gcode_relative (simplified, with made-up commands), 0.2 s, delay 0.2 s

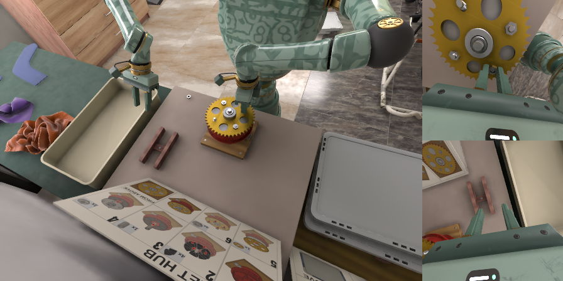R 539 -278 187, 45 -3 -89, -7 -100 1, 40. L 390 49 149, 0 0 -100, -99 -14 0, 18. Base. Camera 842 193 755, -41 -28 -87, -43 90 -9

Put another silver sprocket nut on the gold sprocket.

T2 G91 G1 X-0.4 Y0.0 Z-0.1 A0.3 B0.3 C-25.1 S0.2
